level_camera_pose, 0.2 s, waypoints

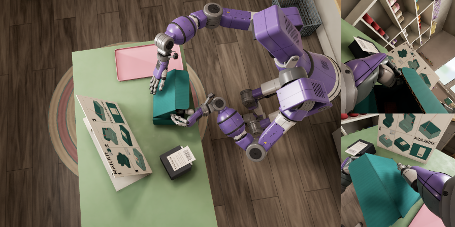R -31 1499 744, 50 86 -15, -75 34 -56, 30, tips 56 104 74, 27 143 97, 4 153 102, -17 145 97. L -17 1514 575, -97 7 23, 24 6 97, 0, tips 16 -39 124, 22 -51 126, 4 -52 125, -12 -49 121. Base. Camera 2435, -2 93 36, 100 2 0
R492875436550586485425534444030t500500500i500500500m500500500r500500500 L496878394403507523524506597000t500500500i500500500m500500500r500500500 B500500500

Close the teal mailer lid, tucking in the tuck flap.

R496877436553583485426537444030t501500500m500501500 L496879394403508523524506597000t501470485i497518492m500502499r501505498
